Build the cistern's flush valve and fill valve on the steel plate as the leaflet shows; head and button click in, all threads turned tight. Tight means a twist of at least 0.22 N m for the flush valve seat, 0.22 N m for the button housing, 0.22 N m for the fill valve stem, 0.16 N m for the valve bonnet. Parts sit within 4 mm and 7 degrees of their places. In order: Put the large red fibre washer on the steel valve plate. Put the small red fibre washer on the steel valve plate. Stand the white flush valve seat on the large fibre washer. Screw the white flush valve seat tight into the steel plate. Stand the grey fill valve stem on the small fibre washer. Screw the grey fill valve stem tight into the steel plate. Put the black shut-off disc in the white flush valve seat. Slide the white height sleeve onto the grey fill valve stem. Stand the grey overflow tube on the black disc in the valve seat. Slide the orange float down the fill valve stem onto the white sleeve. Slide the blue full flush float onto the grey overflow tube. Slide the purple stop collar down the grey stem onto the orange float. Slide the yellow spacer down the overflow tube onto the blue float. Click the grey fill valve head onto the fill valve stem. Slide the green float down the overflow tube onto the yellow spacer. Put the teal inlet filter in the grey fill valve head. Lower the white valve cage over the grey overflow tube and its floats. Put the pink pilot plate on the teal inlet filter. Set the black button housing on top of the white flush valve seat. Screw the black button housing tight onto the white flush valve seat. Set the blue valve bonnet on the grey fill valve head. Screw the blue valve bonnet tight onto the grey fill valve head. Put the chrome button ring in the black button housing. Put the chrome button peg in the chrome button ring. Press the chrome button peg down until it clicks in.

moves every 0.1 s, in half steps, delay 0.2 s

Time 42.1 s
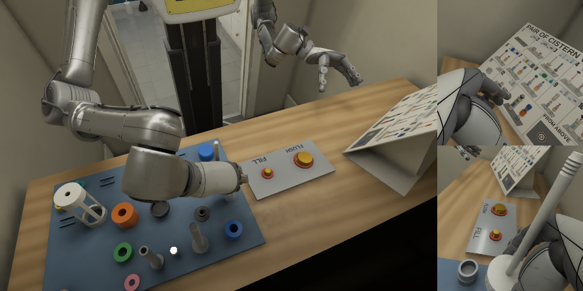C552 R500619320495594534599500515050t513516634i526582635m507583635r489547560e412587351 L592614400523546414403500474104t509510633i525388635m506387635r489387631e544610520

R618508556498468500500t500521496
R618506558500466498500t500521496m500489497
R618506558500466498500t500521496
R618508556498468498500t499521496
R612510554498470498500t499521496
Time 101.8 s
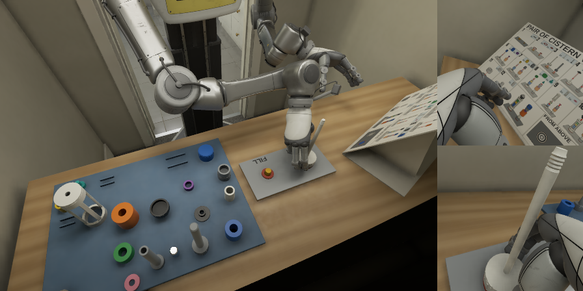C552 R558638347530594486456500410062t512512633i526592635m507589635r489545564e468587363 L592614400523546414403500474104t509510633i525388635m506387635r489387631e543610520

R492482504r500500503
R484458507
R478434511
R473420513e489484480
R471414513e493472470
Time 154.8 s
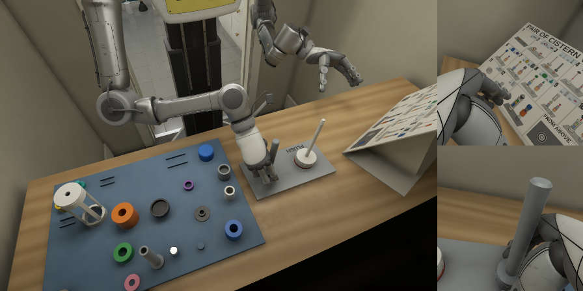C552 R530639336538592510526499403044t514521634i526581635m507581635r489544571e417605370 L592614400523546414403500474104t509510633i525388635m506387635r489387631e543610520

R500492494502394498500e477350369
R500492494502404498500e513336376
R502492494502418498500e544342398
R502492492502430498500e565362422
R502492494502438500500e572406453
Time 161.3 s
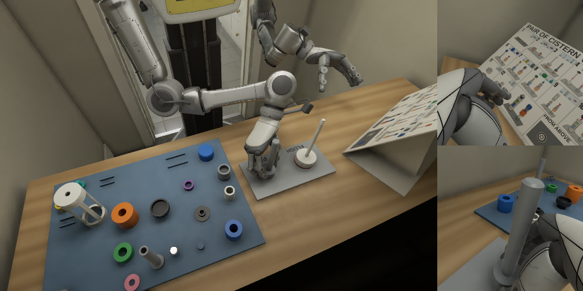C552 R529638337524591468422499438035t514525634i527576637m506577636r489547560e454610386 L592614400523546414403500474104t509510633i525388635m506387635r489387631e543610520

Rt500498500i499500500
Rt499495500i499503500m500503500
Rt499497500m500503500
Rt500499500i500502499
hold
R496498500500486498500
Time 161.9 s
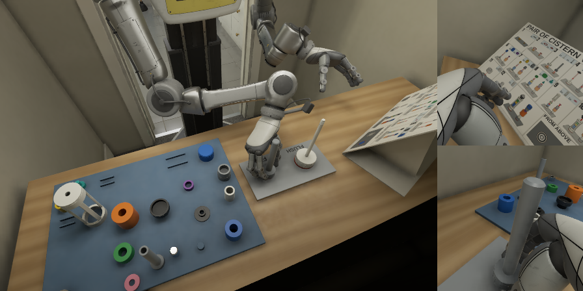C552 R530638337525591468422499438043t514521634i526580636m506581636r489547560e454610386 L592614400523546414403500474104t509510633i525388635m506387635r489387631e543610520

R494498498500464498500m500499500e449502474
R492498496500438500500i500499501
R492498494500416500500i500500501r500499502e388488438
R492498494500404500500i499502500r500498505e373474425
R494498494500400498500t500499500i499502499r500499506e373456419
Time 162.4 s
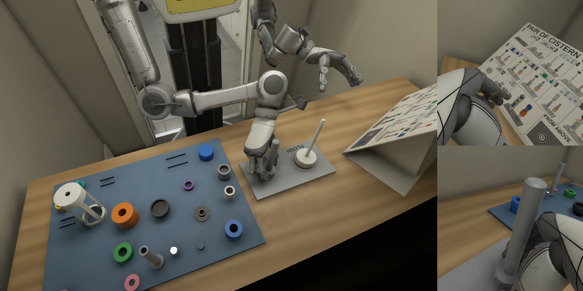C552 R530638336531591474438499422042t514522633i527580636m506581635r489547560e445610381 L592614400523546414403500474104t509510633i525388635m506387635r489387631e543610520

R496498494502398498500i499501500r500499506
R498496494502398498500t500499501i500499500r500499505e397422416
R498494494502406498500i500499500r500498504
R498494494502422498500r500499503
R498496496502446498500
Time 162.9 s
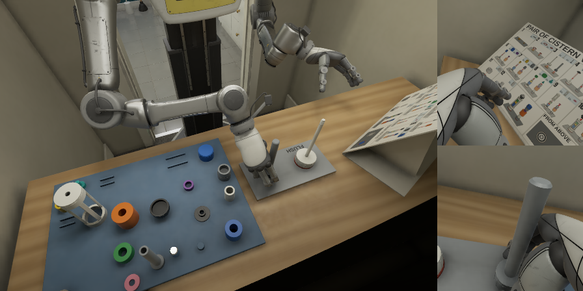C552 R530639336539592507520499402044t514521634i526581636m506580635r489545568e416599362 L592614400523546414403500474104t509510633i525388635m506387635r489387631e543610520

Rr500500501
R498496500
R498496500500500498500
hold
hold
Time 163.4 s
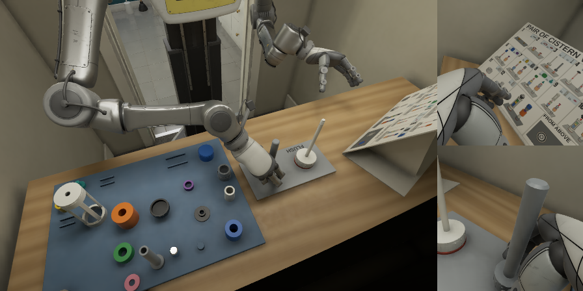C552 R529638336533592522556500417043t514521634i526581636m506580635r489544571e409587352 L592614400523546414403500474104t509510633i525388635m506387635r489387631e543610520

Rt501504500i500496500m500496500
R500498502t501506500i500494500m500495500
Ri500494500m500495500
Rt500502500i500499500m501500500
Rt501513497i499495499m500495498r500500499
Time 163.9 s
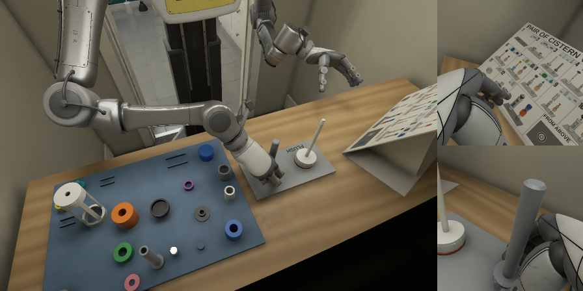C552 R529638336534591522556500417036t514524635i526575636m506576636r489544571e409587352 L592614400523546414403500474104t509510633i525388635m506387635r489387631e543610520

Rt503528491i498488496m500488495r500500497
Rt505541484i498481494m499481492
Rt504540484r500500497
Rt505541484i498481494m499480493r500500497
Rt504539484m500481493r500500497
R500498502500510500500t504536487i498483495m500483494r500500497
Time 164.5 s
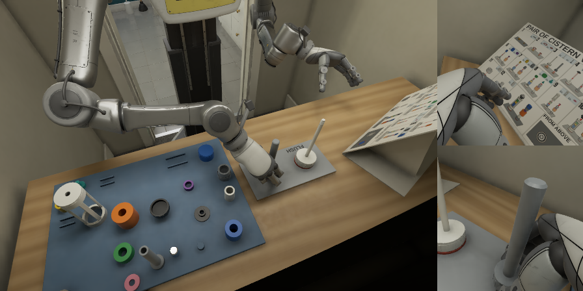C552 R529638336534591523556500417031t515527634i526573635m506575634r489544567e409587352 L592614400523546414403500474104t509510633i525388635m506387635r489387631e543610520

R500498504500532500500t503530490i498487496m500486495r500501497e511532524
R500498506500556500500t502525492i498489497m500489496r500501497
R500498508500576500500t501520495i498492498m500491498r500501497
R500498510498588500500t501517496i499493498m500492498e573580577
R500498510498594500500t501516496r500501498e593570576
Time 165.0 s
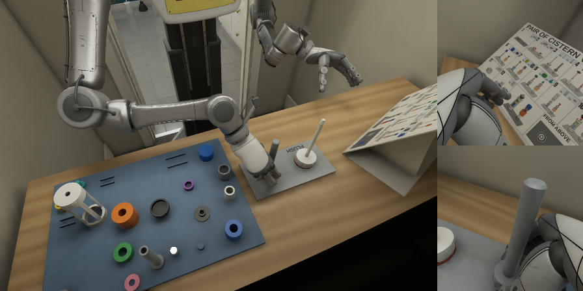C552 R529638336539591511525501403032t515526634i526573635m507575635r489545562e414597360 L592614400523546414403500474104t509510633i525388635m506387635r489387631e543610520

R502498510498586500500t501516496e600552568
R502498508498572500500t502522494i498490497m499489496r500501499e592536558
R502498508500550500500t502528491i497486496m499485494e569520541
R498498506500526502500t503530490i497485496m499482493
Rt503530489i497484495m499480492
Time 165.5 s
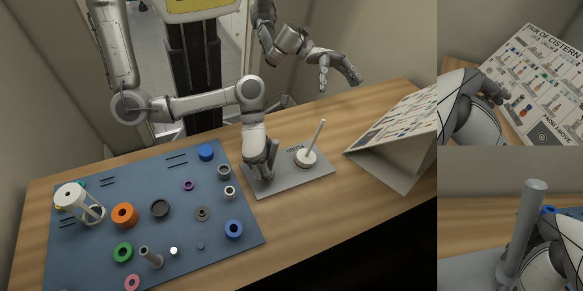C552 R530638336538591484461500408031t515528634i526573635m507577636r489546560e434609376 L592614400523546414403500474104t509510633i525388635m506387635r489387631e543610520

Rt503530489
Rt502529490
Rt501515496i499492498m499490497
Rt500499500i500500501m500499500
Ri500501500m500501500
hold
Rt500500499i499500499m500500499
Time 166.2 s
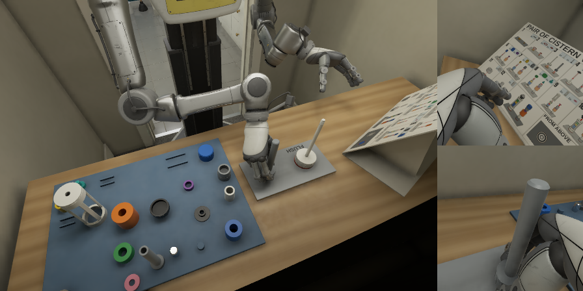C552 R530638336537591483458500409033t515527634i527574636m509578636r489546560e436609376 L592614400523546414403500474104t509510633i525388635m506387635r489387631e543610520

Rt500499500i499500500m500500499
Rt499495500i499504500m500504500r500500501
Rt499493501i499507500m499506500r500498505
Ri499507500m499504500r500499506
Ri500503500m499500500r500499506
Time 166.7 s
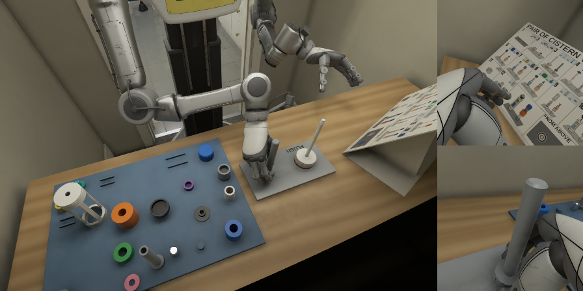C552 R529638337536592483458500409043t514522634i526580635m508583636r489545562e436609377 L592614400523546414403500474104t509510633i525388635m506387635r489387631e543610520

R494486502m499498500r500499506
R484464507i500499500
R475442513r500499503
R467426515e490494488
R467422515r500500501e493490484
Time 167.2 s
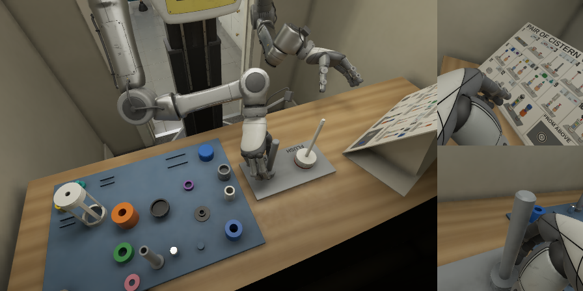C552 R527632338536591483458500409047t513519634i526582636m507583636r489543570e435609376 L592614400523546414403500474104t509510633i525388635m506387635r489387631e543610520

R471432513e497490486
R480452509e500494492
R490476506e502498496
Re502498498
hold
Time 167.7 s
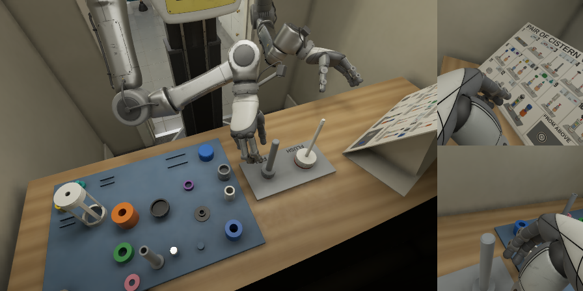C552 R521618340537591483458500409047t513519634i526582636m507583636r489543571e433608374 L592614400523546414403500474104t509510633i525388635m506387635r489387631e543610520

hold
Ri500501500m500499499
Rt499493501i498509502m499489494
Rt497483501i495520501m499473478
Rt496476499i494525499m500467457
Rt497478498i494520497m500480459
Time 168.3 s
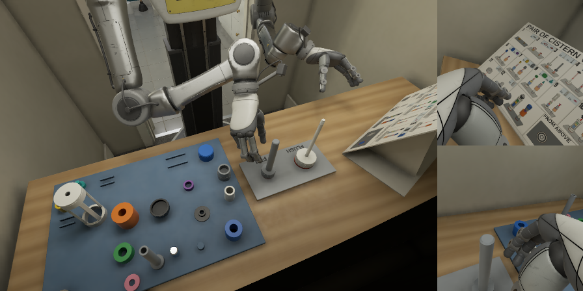C552 R521618340536592483458500409053t512512635i523593637m506568627r489543571e434608374 L592614400523546414403500474104t509510633i525388635m506387635r489387631e543610520

Rm501493473
Ri497503499m501498491
Rm500499493
hold
R486502491500498498500t501505501i500497501
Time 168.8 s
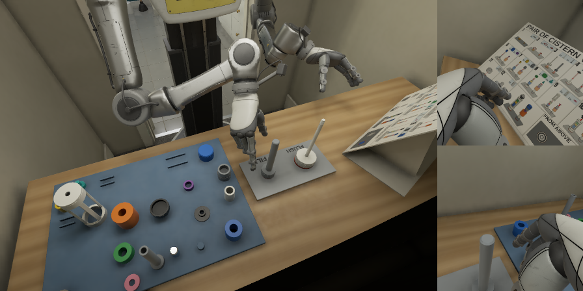C552 R521618340536592483458500409073t509490633i517612634m507547584r489543571e434608374 L592614400523546414403500474104t509510633i525388635m506387635r489387631e543610520

R465510475498492498500t502509501i500493501
R440520456498484498500t502511501i500491501e407492484
R420528441498480496500t502510500i500490500e379484481
R410526433500478494500t502510499i500491500e367474483
R409520427498478494500t502510495i500490497e366464487
